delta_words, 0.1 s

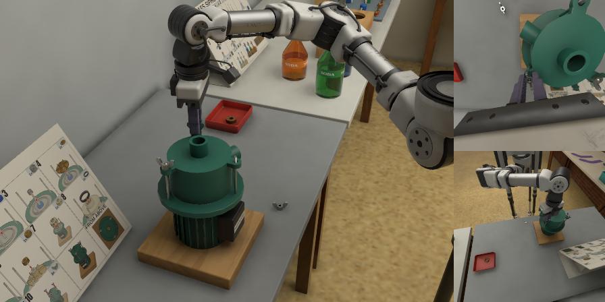R -73 577 926, 1 100 0, -14 0 -99, 15. Base. Camera 845, -1 57 82, 100 1 0

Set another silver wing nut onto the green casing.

R down 2 cw 29 close 15 B500500500
